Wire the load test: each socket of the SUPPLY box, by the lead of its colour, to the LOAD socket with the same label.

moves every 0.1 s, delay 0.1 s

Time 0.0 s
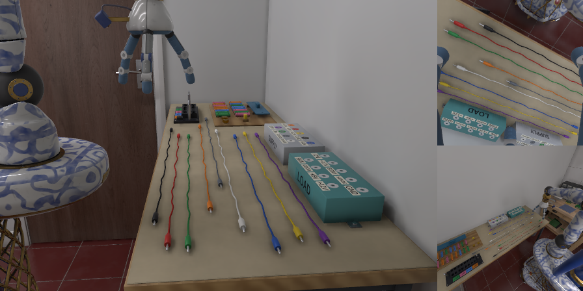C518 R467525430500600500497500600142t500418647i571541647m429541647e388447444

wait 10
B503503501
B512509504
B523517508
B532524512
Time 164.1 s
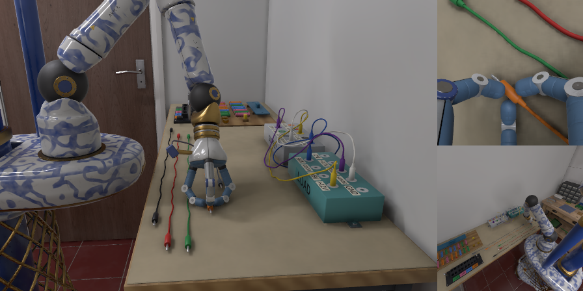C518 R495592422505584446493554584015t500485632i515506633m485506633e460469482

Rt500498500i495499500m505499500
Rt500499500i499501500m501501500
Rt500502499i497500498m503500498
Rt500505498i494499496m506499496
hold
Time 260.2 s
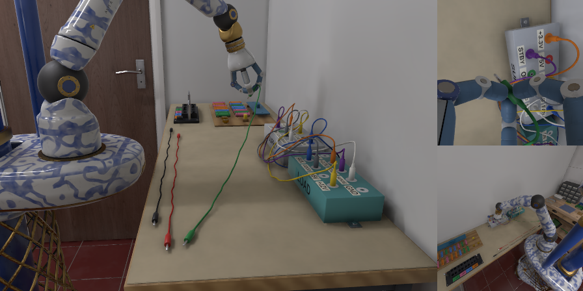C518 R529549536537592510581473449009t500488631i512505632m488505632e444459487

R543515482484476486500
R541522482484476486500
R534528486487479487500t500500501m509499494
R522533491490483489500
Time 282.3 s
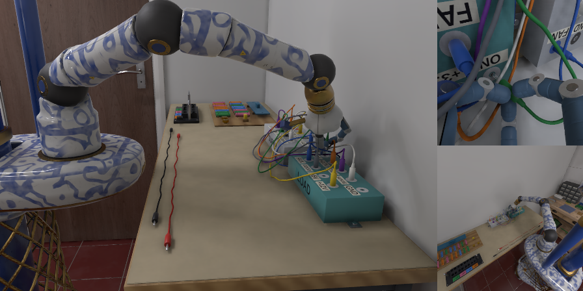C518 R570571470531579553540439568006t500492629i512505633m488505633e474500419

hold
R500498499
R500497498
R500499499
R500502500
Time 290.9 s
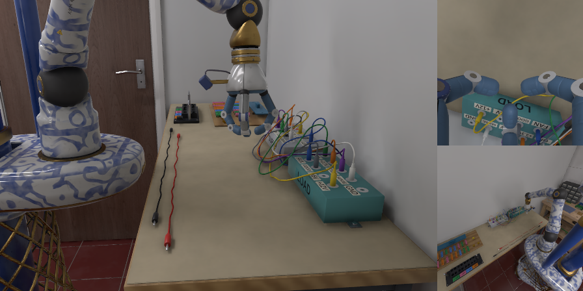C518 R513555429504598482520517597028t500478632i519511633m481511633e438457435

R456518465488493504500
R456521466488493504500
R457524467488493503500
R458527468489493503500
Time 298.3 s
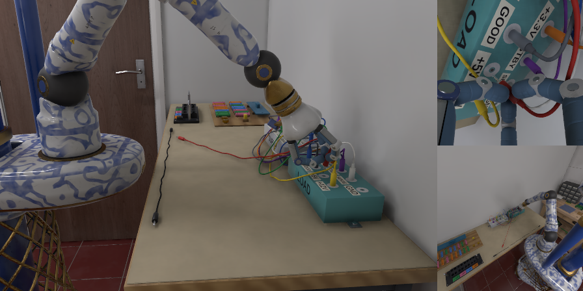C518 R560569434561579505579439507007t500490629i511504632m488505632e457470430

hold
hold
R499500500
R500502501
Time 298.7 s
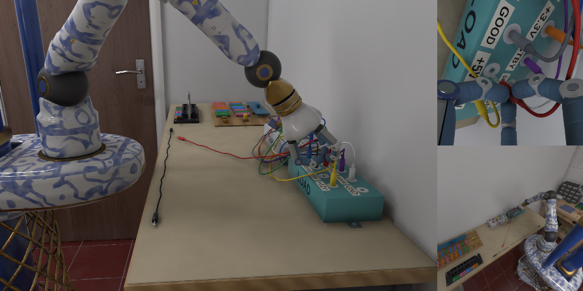C518 R560570434561579505579439507007t500490629i512504632m488505632e457470431

R502504501
R503505501
hold
hold
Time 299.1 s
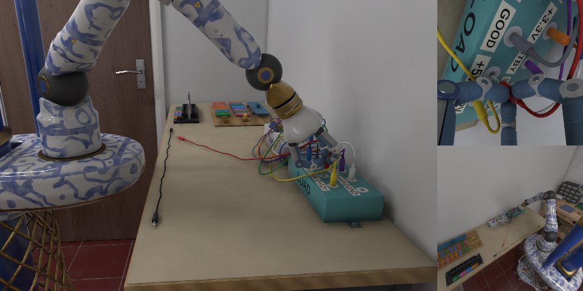C518 R561571435561579505579439507007t500490629i512504632m488505632e458471431

R500501500
R500503500
R500504500
R499502500500500503500
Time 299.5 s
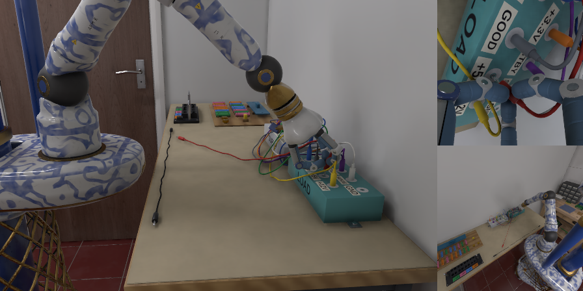C518 R561572435561579505579439507007t500490629i511504632m488505632e459471431

R498500499499500508500
R497499499499500512500m509497495
R497499499499500514500
R497499499499500514500t500501500
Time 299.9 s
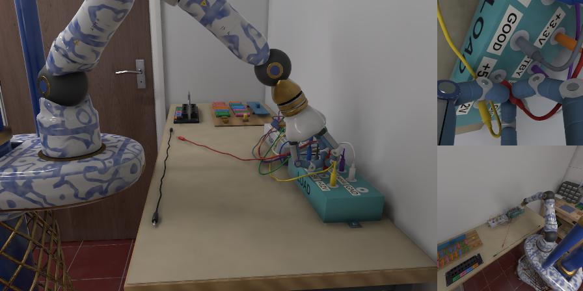C518 R559572435550586504586450507007t500490629i512504632m488505632e460472433

R497500498499500514500i491498495
R498500499499500511500
R499500499
R499500499500500502500t500501500i490497495
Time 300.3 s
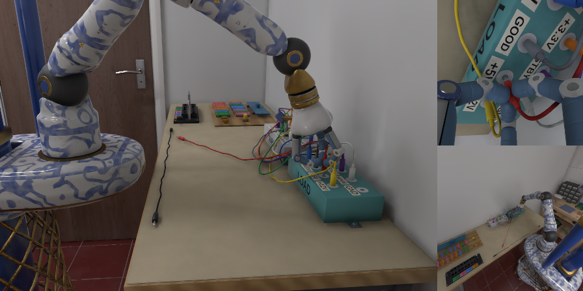C518 R558572434535594503593465508007t500491629i512504633m488505632e464475434

hold
Rm509497495
hold
Rt500504498i485495490m513494491
Rt500508495i481492485m518492486
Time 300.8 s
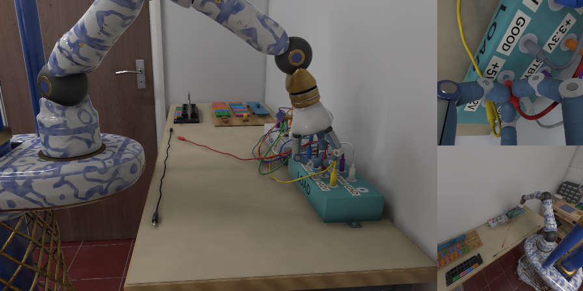C518 R558572434534594503594466508006t500491630i512504633m489504633e465476434

R501502499i480492485
R501503499
R500505500t500508495
R500506500m519491485
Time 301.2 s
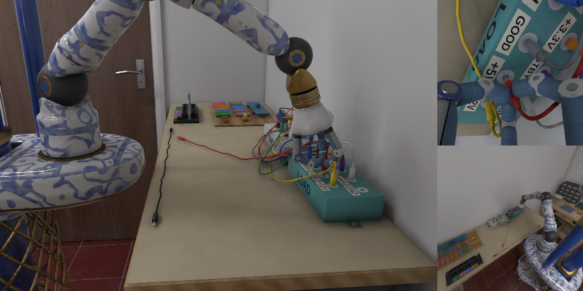C518 R558573434534594503594466508006t500492629i512504633m489505633e465476434

R500507499i480491484
R499507499
R499505500
hold
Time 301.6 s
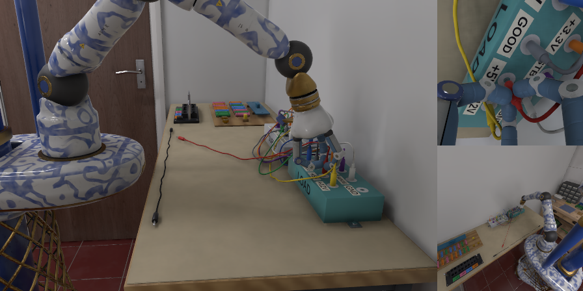C518 R558574434534594503594466509005t500493628i512505634m489505634e466476434

hold
hold
hold
R500502499t500505497i482491485m517491486
R500501499t500499501i490495492m510496492
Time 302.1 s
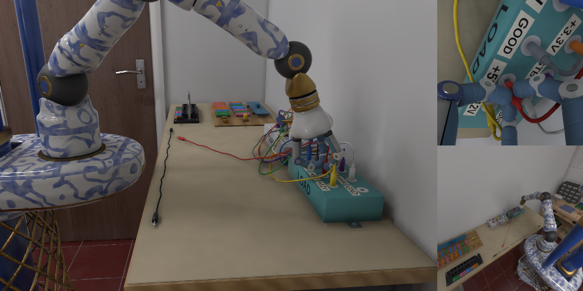C518 R558574434534594503594466509005t500493628i512505634m489505634e466476434

R500498500t500493503i499501497m501501497
R500494500t500490504i502503499m497503499
R501489500t500491504i502504499m496504500
R501487500t500502502i499502500m500501501
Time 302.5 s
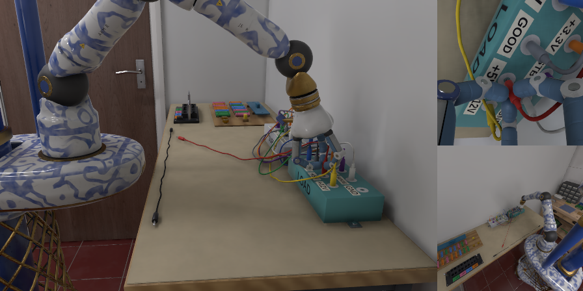C518 R558574434534594503594466509011t500487631i513506633m488506632e465476435

R502491500i499501500m500500501
R501495501t500506500
Rt500505500
R500499500t500505500m500500499
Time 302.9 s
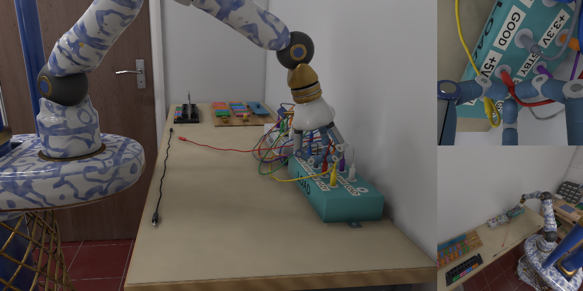C518 R559570434534594503594466508011t500489633i513507633m487508633e464475435

Rt500505500
Rt500505500
Rt500505500
Rt500502499i498498499m502499499
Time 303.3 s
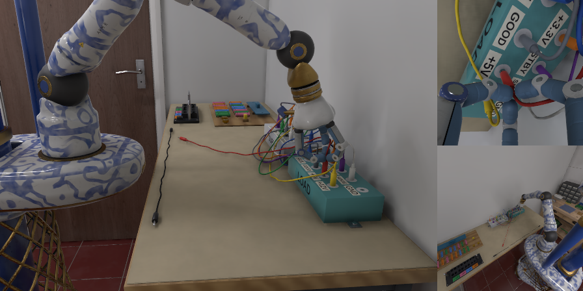C518 R559569434534594503594466508007t500495633i513508633m487507632e464475435

R501503500t500505496i493496496m507496496
R501507500t500508493i489493492m511494493
R501509500t500508493i489494492m511494493
R500510500t500507495i491494494
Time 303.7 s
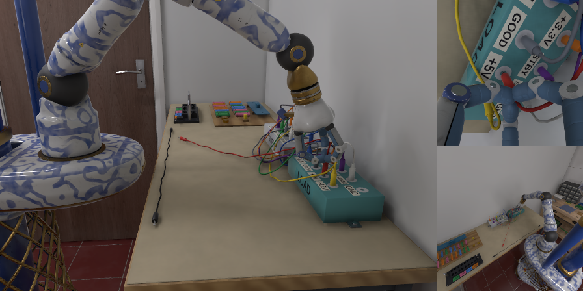C518 R559571434534594503594466508000t500499631i509506630m491506630e465475435

R500512501
R501515501
R501518500
R501520500
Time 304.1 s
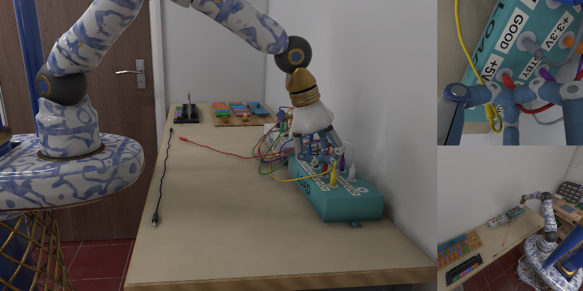C518 R558572434535594503593465508000t500500629i508507629m492507629e465476435

R502518500
Rt500505498i492494496m507494496
R503510501t500500501i495495498m505495499
R503505501t500492503i501498502m499498502
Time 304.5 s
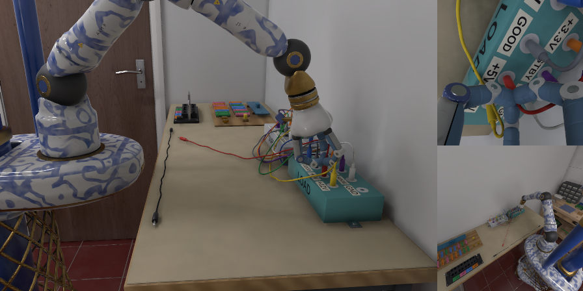C518 R558573434535594503593465509000t500500628i508507629m492507628e465476435

R502501501t500486504i505501504m495501504
R501497500t500486504i505503504m495503504
R501494500t500487504i505504503m496503504
R501494500t500493502
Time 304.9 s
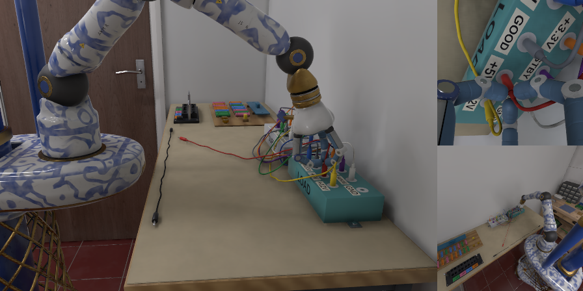C518 R559572434534594503594466508012t500486632i512507632m488507632e465476435

Rt500499501
R500499500t500502500
hold
Rm500500499
R498498500t500498499i503502500m498501499
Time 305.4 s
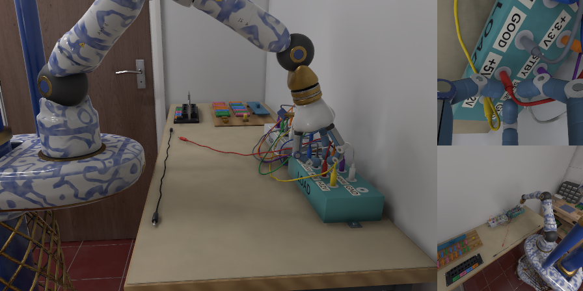C518 R559571434534594503594466508016t500484633i514508633m487508633e465475435

R491490499501502502500t500494500i507504500m494503500
R483480501502504505500i507504500
R471471511503507508500
R462469522504510511500i501500500
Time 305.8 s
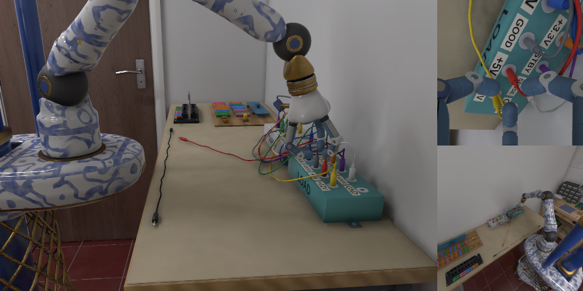C518 R553565435530595503595470504028t500479633i520512633m482510633e462472436

R459473534505511512500i498499500e478478516
R460481543505511512500
R462487548505510512500
R464491551504510512500
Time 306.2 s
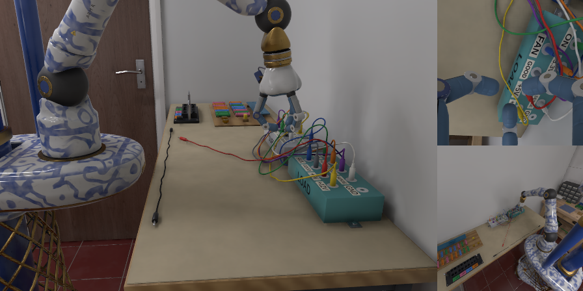C518 R536555450515599506598486487028t500478633i519511633m481511633e452462443

R465495552504510512500
R466498553505510512500
R466500554505510512500
R466503554505510511500
